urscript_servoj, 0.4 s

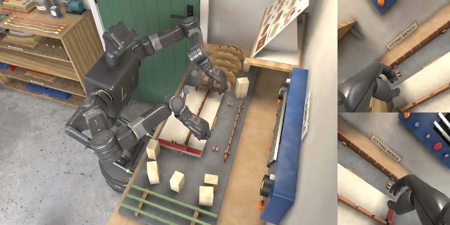R joints 126 44 -100 108 -105 75 -114, 560 -164 104, 2 0 -100, 100 1 2, 19, tips 15 30 124, 24 64 126, 7 64 125, -10 40 63, -22 40 56. L joints 118 38 -89 107 70 -83 70, 559 123 104, 3 0 -100, -100 -1 -3, 19, tips 15 -30 125, 23 -64 126, 7 -64 125, -10 -41 62, -22 -40 55. Torso joints 159. Base. Camera 755 -819 1071, -30 58 -76, 92 37 -8
servoj([2.2052, 0.7756, -1.7378, 1.8818, -1.8369, 1.3049, -1.9946]) # right
rq_move(204) # right
set_thumb([0.015, 0.030, 0.124]) # right
set_index([0.024, 0.064, 0.126]) # right
set_middle([0.007, 0.064, 0.125]) # right
set_ring([-0.010, 0.040, 0.063]) # right
set_little([-0.022, 0.040, 0.056]) # right
servoj([2.0582, 0.6708, -1.5485, 1.8633, 1.2148, -1.4550, 1.2183]) # left
rq_move(204) # left
set_thumb([0.015, -0.030, 0.125]) # left
set_index([0.023, -0.064, 0.126]) # left
set_middle([0.007, -0.064, 0.125]) # left
set_ring([-0.010, -0.041, 0.062]) # left
set_little([-0.022, -0.040, 0.055]) # left
set_torso([0.159])
set_base([0.000, 0.000, 0.0000])

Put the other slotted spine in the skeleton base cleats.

servoj([2.1184, 0.5955, -1.7609, 1.4541, -1.8115, 1.1757, -2.2098]) # right
rq_move(203) # right
set_middle([0.006, 0.064, 0.125]) # right
set_ring([-0.010, 0.040, 0.066]) # right
set_little([-0.022, 0.040, 0.058]) # right
servoj([1.9972, 0.5149, -1.5683, 1.4331, 1.2045, -1.3059, 0.9684]) # left
rq_move(203) # left
set_thumb([0.015, -0.029, 0.125]) # left
set_index([0.023, -0.065, 0.126]) # left
set_ring([-0.010, -0.041, 0.065]) # left
set_little([-0.021, -0.040, 0.058]) # left
set_base([0.000, 0.000, -0.0001])
